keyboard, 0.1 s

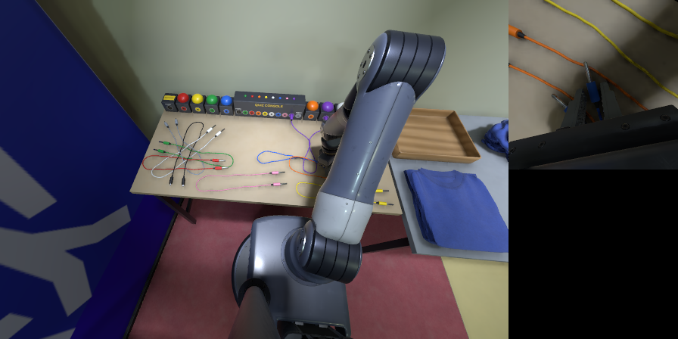R 326 714 373, 25 94 -24, -73 2 -68, 24. Base. Head 5 62. Camera 729, 0 88 47, 100 0 0

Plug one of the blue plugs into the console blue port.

> x24
